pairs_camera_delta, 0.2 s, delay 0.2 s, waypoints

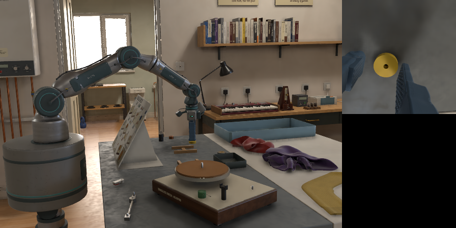R 114 119 1882, 4 97 24, 8 -24 97, 50. Base. Camera 460, -3 -99 -16

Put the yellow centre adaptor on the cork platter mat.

position x=+0 y=+16 z=+4 | base forward=+0 left=+1 turn_left=+0.0
